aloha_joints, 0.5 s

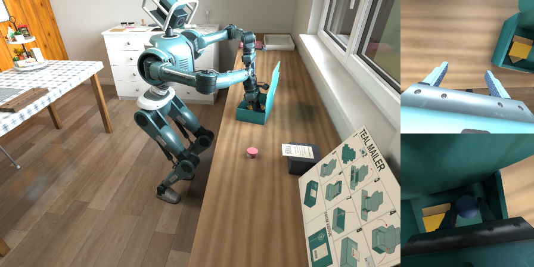R joints 90 19 -100 90 69 -76 79, 537 -43 39, 35 -2 -94, -5 -100 1, 45. L joints 97 58 -88 117 89 -90 57, 434 233 140, 17 0 -99, -5 -100 -1, 86. Torso joints 276. Base. Camera 705 -1235 694, -32 76 -56, 93 37 -4
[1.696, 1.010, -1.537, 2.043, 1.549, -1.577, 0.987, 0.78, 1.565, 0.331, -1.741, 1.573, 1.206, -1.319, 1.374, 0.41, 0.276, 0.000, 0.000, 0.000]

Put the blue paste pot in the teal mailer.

[1.696, 1.010, -1.537, 2.042, 1.549, -1.577, 0.986, 0.78, 1.527, 0.326, -1.757, 1.560, 1.168, -1.290, 1.384, 0.32, 0.276, 0.000, 0.000, 0.000]
